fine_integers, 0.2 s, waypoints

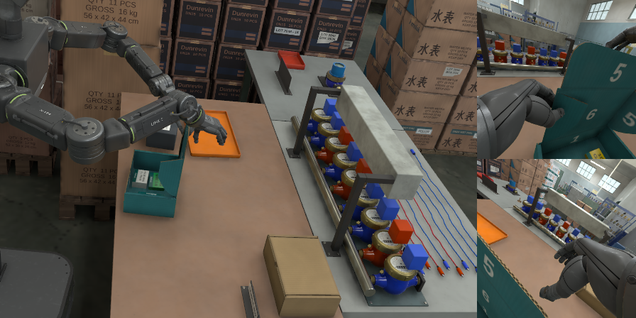R 664 -116 1130, 5 25 -97, 96 26 11, 58, tips 13 4 105, 17 75 106, 4 74 105, -10 75 102, -23 77 91. L 594 62 1032, 0 -82 -57, -100 1 0, 0, tips 16 -38 101, 18 -50 105, 7 -50 105, -10 -50 102, -23 -47 92. Base. Camera 526 -1578 2053, 14 82 -55, 98 -5 18
66355,-11576,113043,-18136,-23965,-3476,5771,1252,416,10464,1742,7470,10573,357,7424,10510,-1044,7542,10222,-2317,7651,9120,59364,6201,103243,16371,-16496,8581,0,1552,-3838,10145,1843,-5027,10494,657,-4959,10503,-1014,-5040,10157,-2271,-4653,9197,0,0,0

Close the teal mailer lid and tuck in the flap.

66080,-4597,114114,-18263,-24101,-3386,5784,1241,415,10460,1737,7411,10487,362,7417,10511,-1046,7593,10221,-2310,7697,9135,59320,6102,102787,16399,-16465,8473,0,1430,-6131,8819,1703,-3779,9972,430,-3467,9710,-1048,-4754,10077,-2269,-4647,9198,-3,-17,2
